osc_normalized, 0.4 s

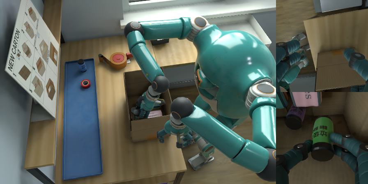R 498 -25 162, 39 -13 -91, 29 96 -1, 25, tips 0 -21 146, 12 21 147, -12 21 147. L 449 208 274, 1 1 -100, 88 -47 0, 72, tips 0 46 146, 12 -44 146, -12 -44 147. Base. Camera 726 508 1144, -23 -54 -81, -91 42 -2

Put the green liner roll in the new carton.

[0.014, -0.010, -0.440, 0.000, 0.000, 0.000, 0.66, 0.000, 0.000, 0.000, 0.000, 0.000, 0.000, 0.000, 0.000, 0.000, 0.000, 0.000, 0.000, 0.000, 0.000, 0.000, -0.15, 0.000, 0.000, 0.000, 0.000, 0.000, 0.000, 0.000, 0.000, 0.000, 0.000, 0.000, 0.000]
